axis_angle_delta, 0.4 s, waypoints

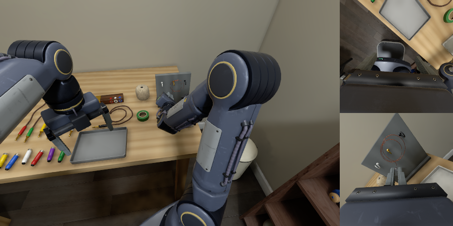R 456 -447 111, 71 -66 -24, -62 -43 -65, 8. L 371 -68 218, 0 0 -100, 0 -100 0, 110. Camera 32 -57 569, 52 -48 -70, -68 -73 0

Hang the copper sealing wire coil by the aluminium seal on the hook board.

right position: 1.6 -1.1 -1.5; rotation: 0.30 -0.94 0.19 0.1; gripper: 0.0
left position: 0.0 0.0 0.0; rotation: -0.67 -0.74 0.01 0.1
